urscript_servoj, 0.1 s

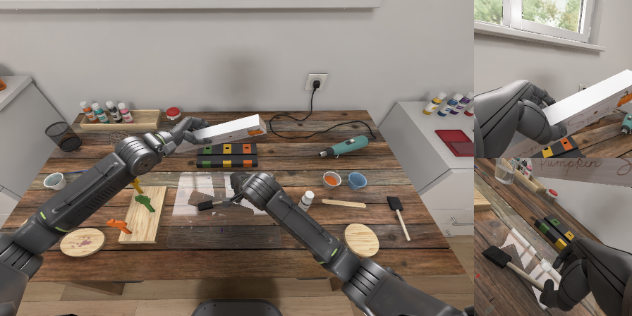R joints 17 15 -46 106 7 -69 39, 461 10 836, -1 16 -99, 97 26 3, 11, tips 14 23 91, 14 56 91, 5 37 63, -9 33 55, -18 33 50. L joints 28 44 -41 109 44 -24 57, 554 83 1007, 22 -79 -58, -94 -1 -35, 17, tips 13 -20 105, 18 -57 106, 4 -42 103, -10 -45 102, -23 -47 92. Torso joints 775. Base. Head 0 52. Camera 129 1 1439, 62 0 -79, 0 -100 0
servoj([0.2989, 0.2631, -0.8063, 1.8431, 0.1282, -1.2123, 0.6826]) # right
rq_move(219) # right
set_thumb([0.014, 0.023, 0.091]) # right
set_index([0.014, 0.056, 0.091]) # right
set_middle([0.005, 0.037, 0.063]) # right
set_ring([-0.009, 0.033, 0.055]) # right
set_little([-0.018, 0.033, 0.050]) # right
servoj([0.4887, 0.7722, -0.7216, 1.9085, 0.7666, -0.4172, 1.0026]) # left
rq_move(203) # left
set_thumb([0.013, -0.020, 0.105]) # left
set_index([0.018, -0.057, 0.106]) # left
set_middle([0.004, -0.042, 0.103]) # left
set_ring([-0.010, -0.045, 0.102]) # left
set_little([-0.023, -0.047, 0.092]) # left
set_torso([0.775])
set_base([0.000, 0.000, 0.0000])
set_head([0.0013, 0.9013])

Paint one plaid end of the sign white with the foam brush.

servoj([0.3234, 0.1289, -0.8740, 1.6576, 0.0317, -1.1736, 0.7066]) # right
rq_move(218) # right
set_thumb([0.014, 0.022, 0.091]) # right
set_middle([0.005, 0.036, 0.063]) # right
servoj([0.4896, 0.7721, -0.7221, 1.9084, 0.7675, -0.4171, 1.0026]) # left
rq_move(250) # left
set_thumb([0.014, -0.034, 0.101]) # left
set_index([0.017, -0.048, 0.103]) # left
set_little([-0.024, -0.047, 0.092]) # left
